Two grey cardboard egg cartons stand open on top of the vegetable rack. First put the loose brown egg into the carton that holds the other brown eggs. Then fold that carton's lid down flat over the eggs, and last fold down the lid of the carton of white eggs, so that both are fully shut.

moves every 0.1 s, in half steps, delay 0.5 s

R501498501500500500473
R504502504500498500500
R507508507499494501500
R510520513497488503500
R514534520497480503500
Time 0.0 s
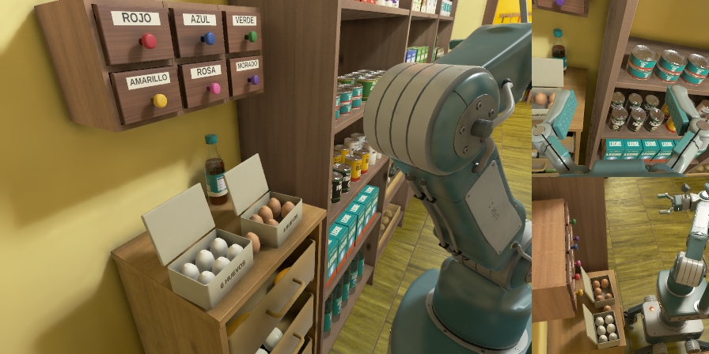C525 R580511397425507566562473573070

R516546529494472503500
R519554534493468504500
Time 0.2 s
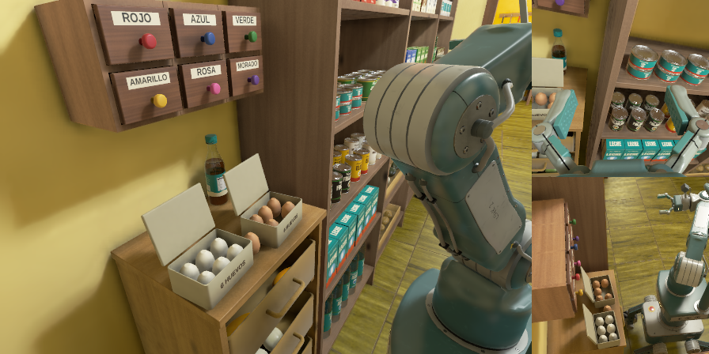C525 R580511397425507566562472573066

R516558534493466504500
R511558531493464501500
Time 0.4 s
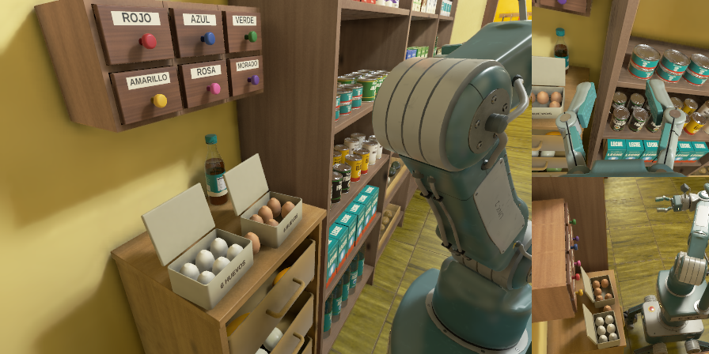C525 R580513398423507564560473575042

R503556530492464500500
R499556528492464500500
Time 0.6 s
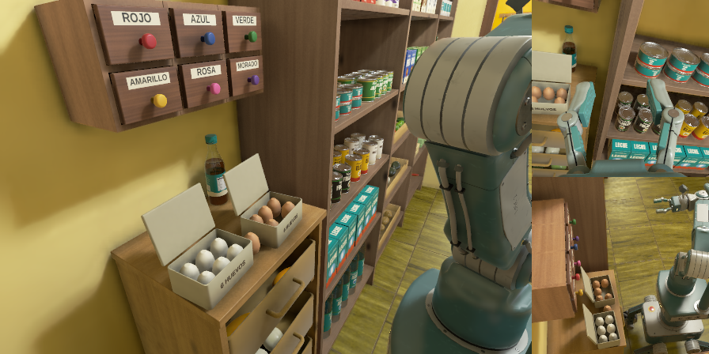C525 R582517400418507556553475581043

R492556524493464498500
R483554519494466497500
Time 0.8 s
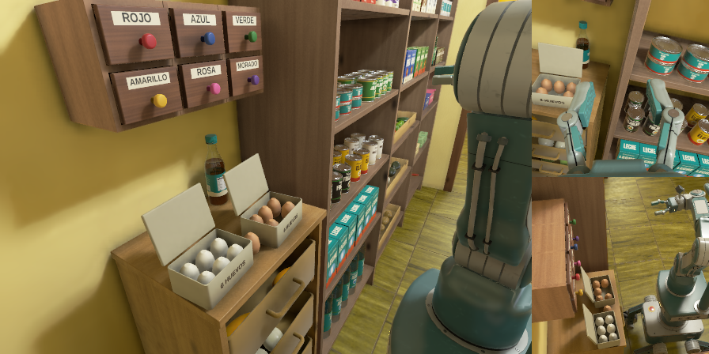C525 R583523404411507545543478588043

R471550513495466491500
R460546505495468486500
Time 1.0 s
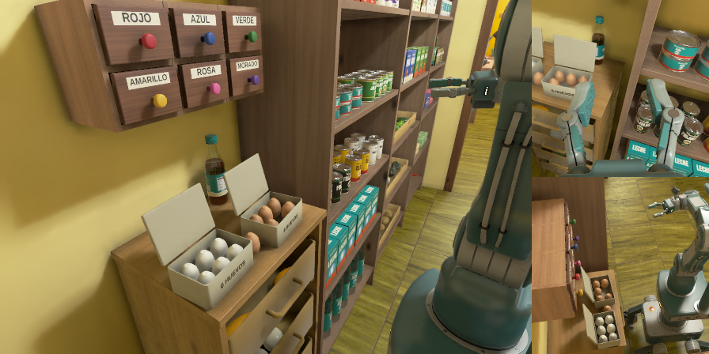C525 R584528406407507536534480592043

R451540497496470482500
R441536490498472477500
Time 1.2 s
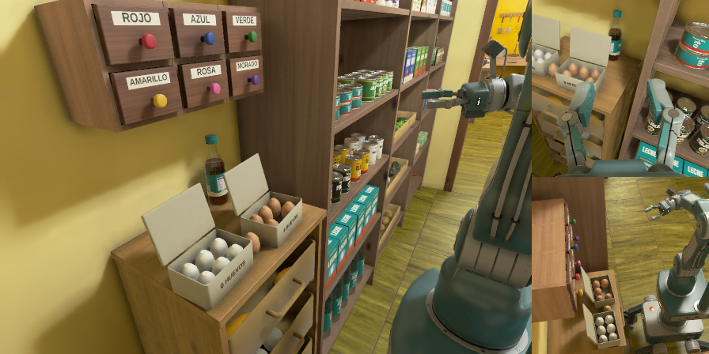C525 R583536410402508519517483597043

R435532484501476475500
R430528478502478473500
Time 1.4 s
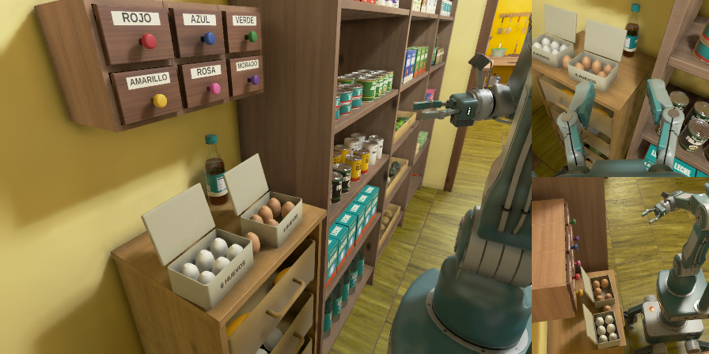C525 R582541411401509509507485599043

R426522474504480472500
R424520473506482469500
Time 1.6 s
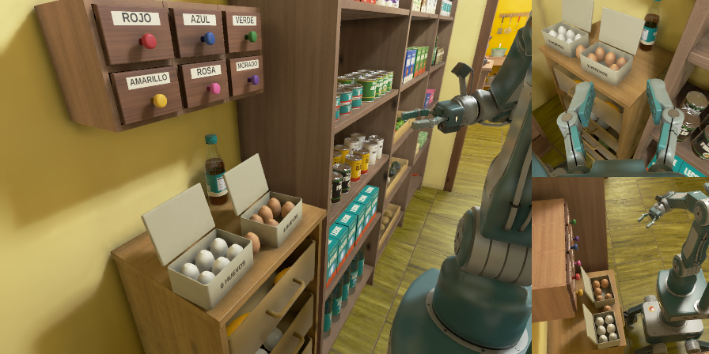C525 R576547412401515493491487599043

R423520468508484468500
R420518465509486469500
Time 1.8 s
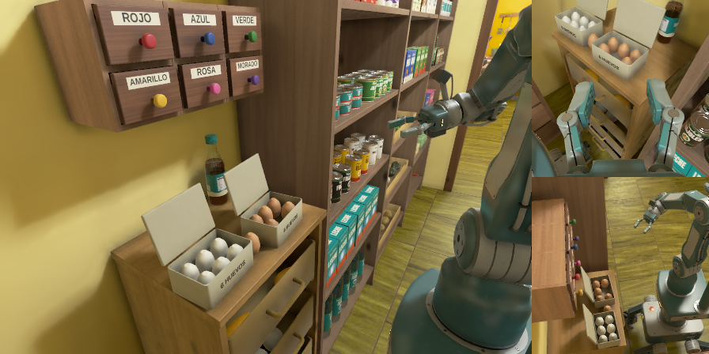C525 R571550411404522485482489598043

R416518464509486469500
R412518462511486471500
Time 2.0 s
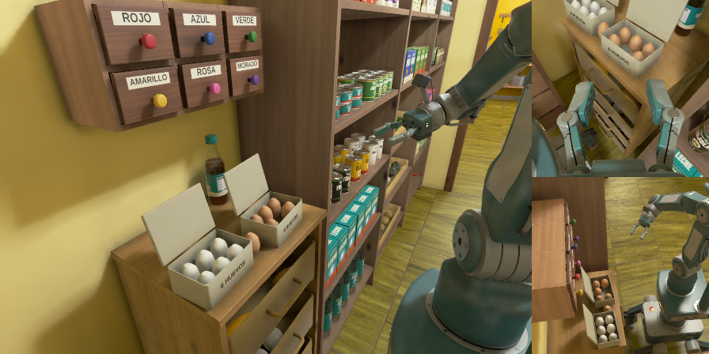C525 R561555408409534474470491595043

R410520461511486471500
R408520458511486471500
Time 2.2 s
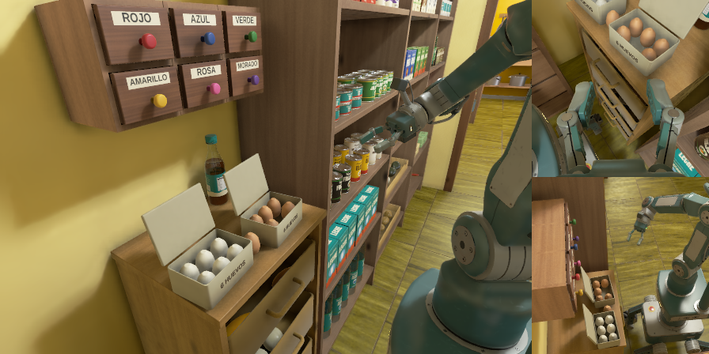C525 R553557405416545469462492592043

R406522457512486472500
R408522455515488472500
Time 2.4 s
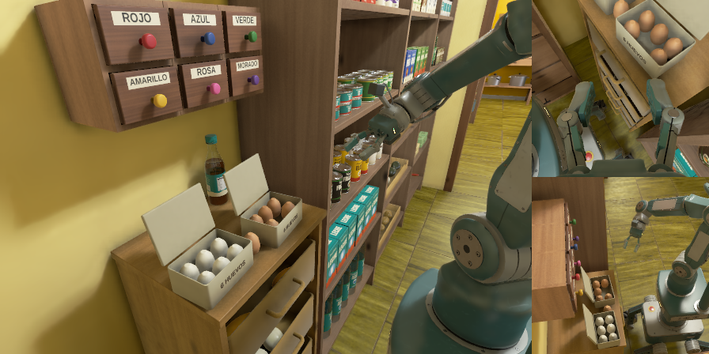C525 R544560401424556466456494589043

R406522454518490475500
R408520452518490478500
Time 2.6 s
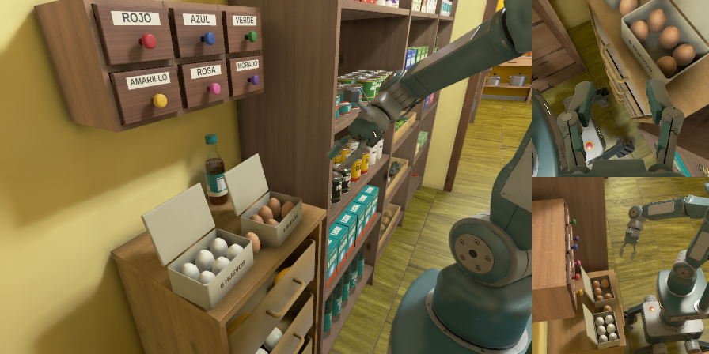C525 R537562398431563464451496587043

R408522452518490478500
R409524454520492478500
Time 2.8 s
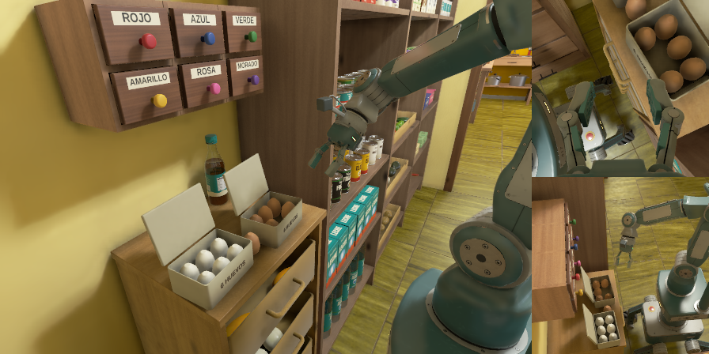C525 R524566392444574463444499583043

R422536470516494482500
R444548493509498492500
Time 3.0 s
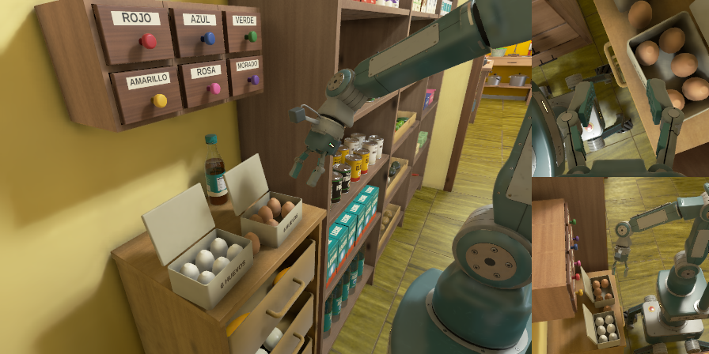C525 R514569387454582465440500580043

R466548508
R484532510
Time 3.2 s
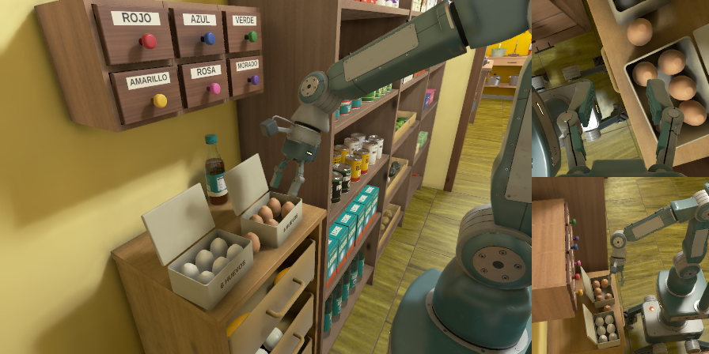C525 R504571382463588469436500577043

R496516507
R501504504
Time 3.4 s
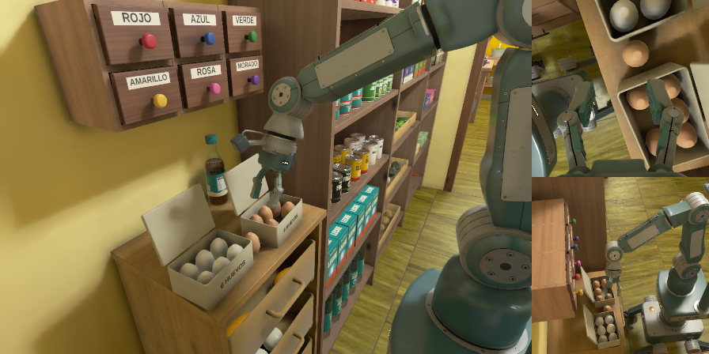C525 R494575378472593475434500575043

R503498503500500500500
hold
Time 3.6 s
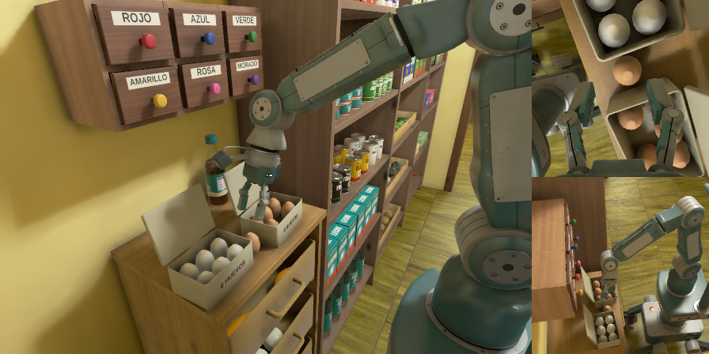C525 R488581377475594477433500574043

hold
hold
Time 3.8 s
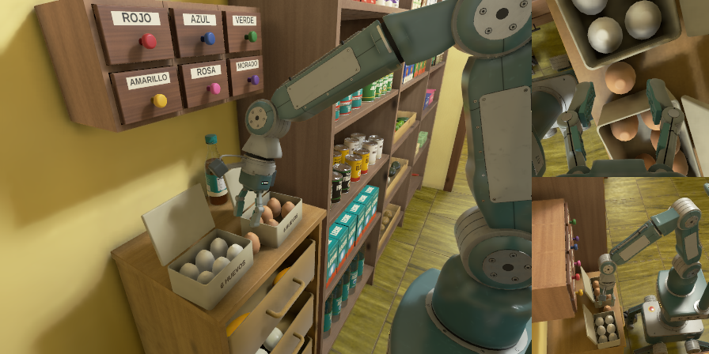C525 R487584378475594477433500574043

hold
R506492500
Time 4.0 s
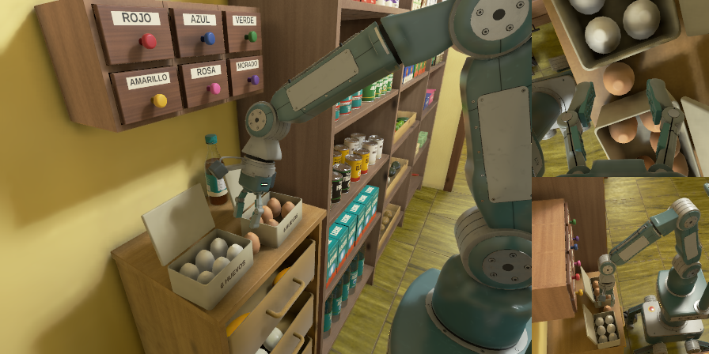C525 R487585379474594477433500575043

hold
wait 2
R506504500
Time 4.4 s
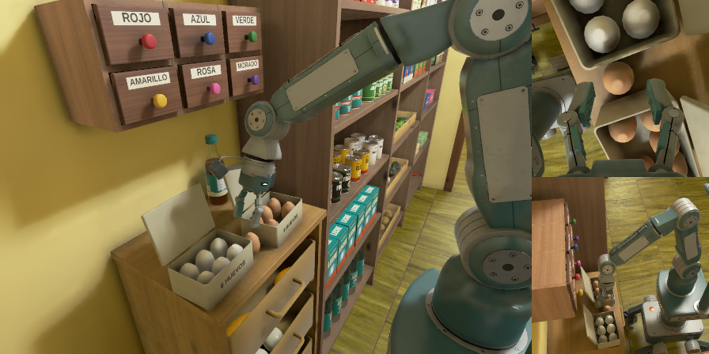C525 R487585379475594477433500574043

R508512500
R508524500
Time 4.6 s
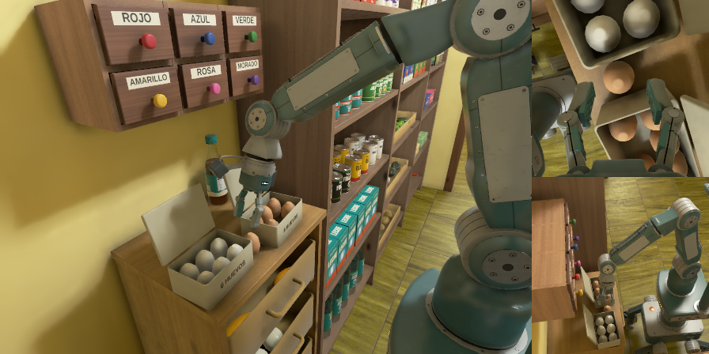C525 R487584379474594477433500574043

R506534500
R504534502
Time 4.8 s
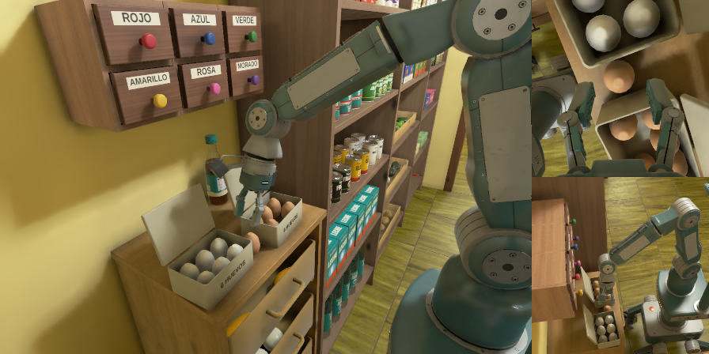C525 R487584379475594477433500574043

R503528500
R503520500
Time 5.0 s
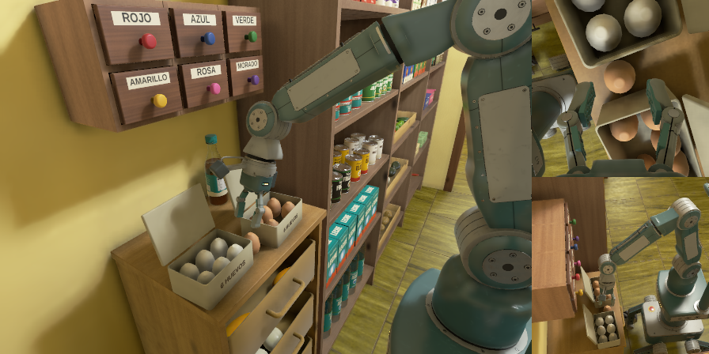C525 R487585379475594477433500574043

R503514500
hold
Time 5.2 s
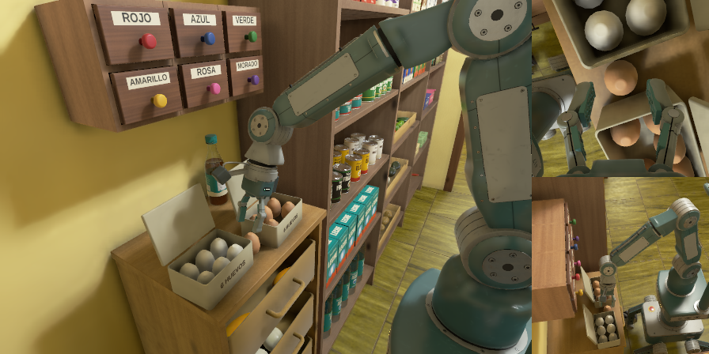C525 R488589379475594477433500574043

hold
hold
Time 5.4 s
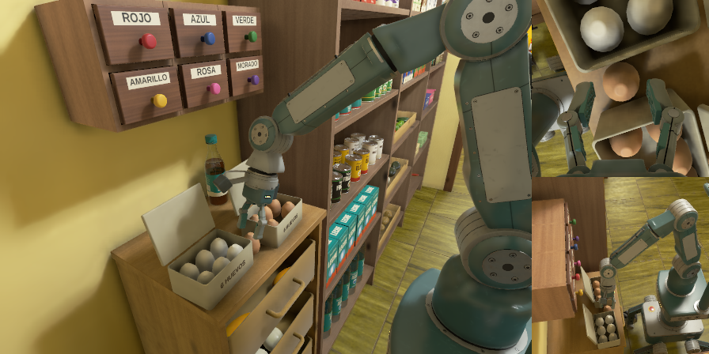C525 R488593379475594477433500574043

R503496500499500501486
hold
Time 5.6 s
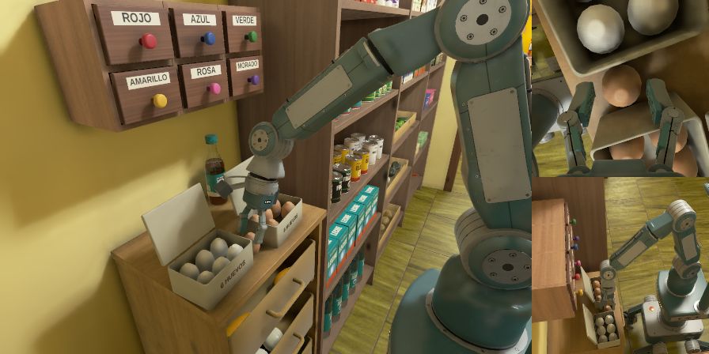C525 R488595378475594477433500574043

R504498502500500500500
hold
